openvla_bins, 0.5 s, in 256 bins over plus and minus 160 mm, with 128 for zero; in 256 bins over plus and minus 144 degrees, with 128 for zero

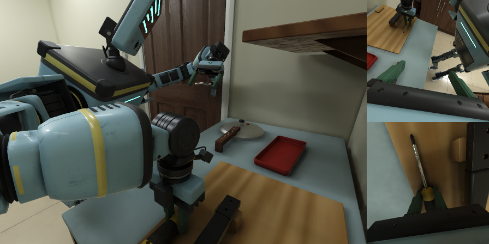R -16 218 359, 0 96 30, 78 18 -60, 26. L 83 -166 724, -44 84 -31, -81 -23 53, 110. Base. Camera 349, -3 -94 -33

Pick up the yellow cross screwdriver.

128 128 128 128 128 128 0 125 127 109 128 134 127 255 128 128 128
